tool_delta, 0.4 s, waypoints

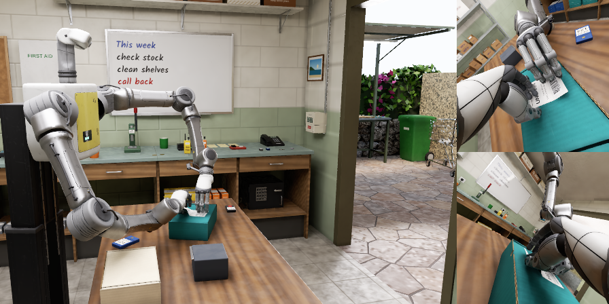R -195 519 1552, 16 69 70, 15 -72 68, 14, tips 16 34 135, 25 64 135, 7 64 135, -11 66 131. L -119 529 1579, -2 100 2, 4 -2 100, 27, tips 15 -28 134, 25 -70 134, 6 -71 133, -12 -75 131. Base. Camera 619, 0 17 98, 100 0 0

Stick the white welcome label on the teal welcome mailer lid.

R509501500500500500498t501503499i500502500m500502500r500501500 L499503510499500500506t500500500i501493503m500495504 B500500500
